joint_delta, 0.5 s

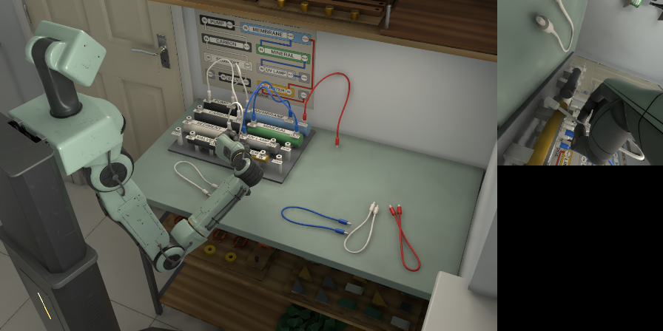R joints 14 9 113 71 -81 -130, 636 90 102, 89 33 -30, -31 94 10, 0, tips 21 43 130, 25 64 132, 8 52 89, -13 48 80. Torso joints 532. Base. Camera -414 -946 1249, 55 52 -65, 66 -75 -4

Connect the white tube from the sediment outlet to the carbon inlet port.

R484478523490511507501t504526483i505476482m500500493r500500494 B500500500
